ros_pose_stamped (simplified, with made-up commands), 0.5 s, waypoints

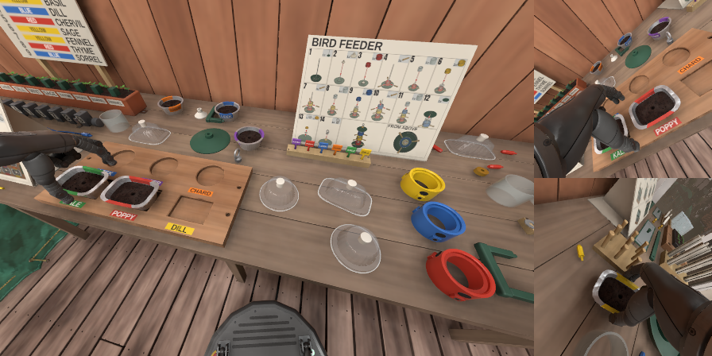R 370 -837 35, 0 0 -100, -16 -99 0, 65, tips 15 6 125, 23 87 126, 6 85 125, -10 40 61, -20 39 55. L 427 355 104, 3 -1 -100, -95 29 -3, 88, tips 15 5 124, 24 -98 125, 6 -98 125, -10 -40 66, -22 -39 60. Base. Camera 174 -5 395, 63 -3 -77, -4 -100 1
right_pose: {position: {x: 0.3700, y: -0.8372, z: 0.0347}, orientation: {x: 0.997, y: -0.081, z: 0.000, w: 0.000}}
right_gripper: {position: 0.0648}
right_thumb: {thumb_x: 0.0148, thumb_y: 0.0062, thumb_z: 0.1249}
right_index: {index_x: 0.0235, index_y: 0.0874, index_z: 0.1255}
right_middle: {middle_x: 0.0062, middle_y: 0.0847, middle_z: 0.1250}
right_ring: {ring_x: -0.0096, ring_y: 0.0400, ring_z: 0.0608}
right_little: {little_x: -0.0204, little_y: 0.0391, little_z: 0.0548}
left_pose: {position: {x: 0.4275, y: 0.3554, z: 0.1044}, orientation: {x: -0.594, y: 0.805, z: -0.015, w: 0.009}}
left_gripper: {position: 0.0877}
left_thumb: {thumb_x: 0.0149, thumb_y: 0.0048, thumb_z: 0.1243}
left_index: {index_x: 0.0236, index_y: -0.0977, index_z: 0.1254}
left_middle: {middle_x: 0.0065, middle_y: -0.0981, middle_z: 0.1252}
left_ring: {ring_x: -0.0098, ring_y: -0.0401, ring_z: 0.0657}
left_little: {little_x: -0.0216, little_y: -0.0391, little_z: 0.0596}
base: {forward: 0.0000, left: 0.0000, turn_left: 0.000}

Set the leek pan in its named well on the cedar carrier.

right_pose: {position: {x: 0.3700, y: -0.8363, z: 0.0640}, orientation: {x: 0.997, y: -0.081, z: 0.000, w: 0.000}}
right_gripper: {position: 0.0502}
right_thumb: {thumb_x: 0.0152, thumb_y: 0.0167, thumb_z: 0.1250}
right_index: {index_x: 0.0228, index_y: 0.0793, index_z: 0.1256}
right_middle: {middle_x: 0.0063, middle_y: 0.0810, middle_z: 0.1247}
right_ring: {ring_x: -0.0095, ring_y: 0.0410, ring_z: 0.0575}
right_little: {little_x: -0.0209, little_y: 0.0404, little_z: 0.0519}
left_gripper: {position: 0.0878}
left_thumb: {thumb_x: 0.0152, thumb_y: 0.0053, thumb_z: 0.1243}
left_index: {index_x: 0.0237, index_y: -0.0980, index_z: 0.1254}
left_middle: {middle_x: 0.0064, middle_y: -0.0987, middle_z: 0.1250}
left_little: {little_x: -0.0214, little_y: -0.0391, little_z: 0.0597}
base: {forward: 0.0000, left: -0.0001, turn_left: 0.000}
